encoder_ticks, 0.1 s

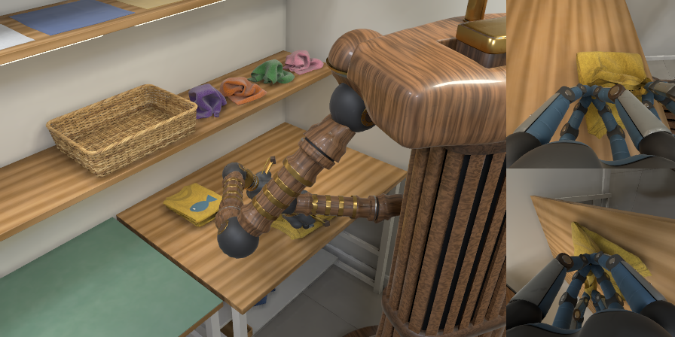R joints -75 22 6 73 -47 -113 -19, 424 192 76, 49 -55 -68, 35 84 -42, 5, tips 0 -10 179, 10 -1 180, 0 14 178, -12 0 179. L joints 95 45 -111 101 84 -61 74, 547 255 76, 21 -69 -69, -42 -70 58, 0, tips 0 10 179, 10 -1 180, -2 -10 179, -17 1 177. Torso joints 460. Base. Camera -841 788 1196, 80 -24 -55, -31 -95 -3
1199,2294,2112,2880,1512,764,1830,5,0,-10,179,10,-1,180,0,14,178,-12,0,179,3134,2557,780,3203,3004,1359,2884,0,0,10,179,10,-1,180,-2,-10,179,-17,1,177,460,0,0,2048

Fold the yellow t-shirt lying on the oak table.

1193,2310,2108,2834,1513,774,1848,0,0,21,155,-35,0,141,0,-28,144,33,0,142,3153,2548,774,3179,3028,1359,2836,0,0,-22,155,-35,0,140,0,34,141,22,0,147,460,0,0,2048
